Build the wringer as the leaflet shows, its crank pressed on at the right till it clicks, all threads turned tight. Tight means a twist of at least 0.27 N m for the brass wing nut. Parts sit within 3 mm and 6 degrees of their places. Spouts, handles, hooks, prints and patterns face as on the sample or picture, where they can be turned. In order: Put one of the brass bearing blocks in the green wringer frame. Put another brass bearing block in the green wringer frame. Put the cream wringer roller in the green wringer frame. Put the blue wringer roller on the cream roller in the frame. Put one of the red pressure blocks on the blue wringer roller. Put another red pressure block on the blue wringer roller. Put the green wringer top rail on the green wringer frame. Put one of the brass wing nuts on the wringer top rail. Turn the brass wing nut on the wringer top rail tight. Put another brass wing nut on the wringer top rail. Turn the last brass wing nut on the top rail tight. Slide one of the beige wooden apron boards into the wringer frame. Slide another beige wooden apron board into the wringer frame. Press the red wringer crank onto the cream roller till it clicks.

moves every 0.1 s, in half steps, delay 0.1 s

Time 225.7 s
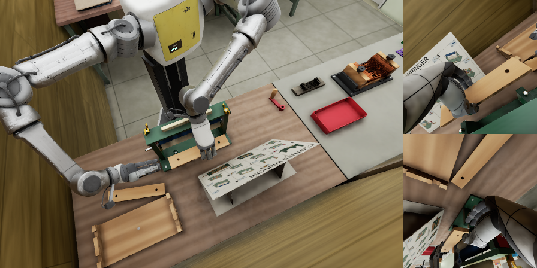C564 R450679298594513532477592531029t515528634i525573635m506573635r489574632e366598333 L495681318500600500461500592045t513482634i525421635m507421635r489421632e542590394

R518514496478474478500 Lt503457486
R518514496478476478500e528520476 Lt503457486
R520512498480476479500e532520475 Lt503457486
R518510498483478480500 Lt503457486
R512510498487484485500 Lt503457486
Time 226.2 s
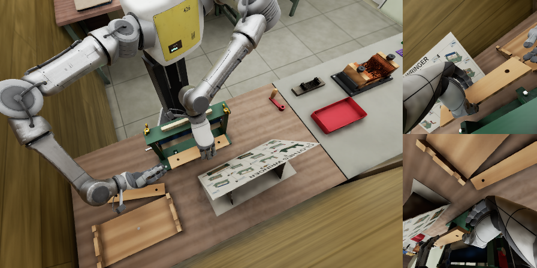C564 R455682297584502554493599507029t515528634i525573635m506573635r489574632e372603327 L495681318501600500461500592045t513482634i525421635m507421635r489421632e542590394

R506506500491490490500 Lt503457486
R503502503 Lt503457486
R501500504497498499500 Lt503457486r501507498
Lt503457486
Lt503457486
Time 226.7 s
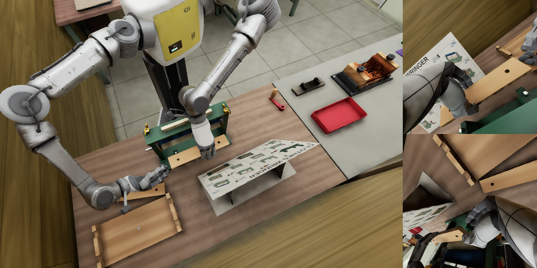C564 R456683297579500561500600500029t515528634i525573635m506573635r489574632e374606325 L495681318501600500461500592045t513482634i525421635m507421635r489421631e542590394

Lt503457486r500506499
Lt503457486
Lt503457486
R501500504 Lt503457486
Lt503457486
Lt503457486
R509502510 Lt503457486
R518504517502500499500 Lt503457486
R526504523 Lt503457486
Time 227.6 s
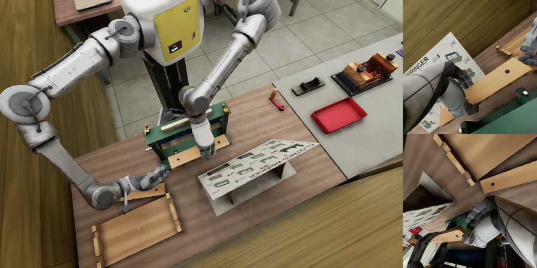C564 R457684297579500562500600500029t515528634i525573635m506573635r489574632e374606325 L495681318500600500461500592045t513482634i525421635m507421635r489421631e542590394

R530502526 Lt503457486
R527500525 Lt503457486
R522500522 Lt503457486
R513500513 Lt503457486
Lt503457486
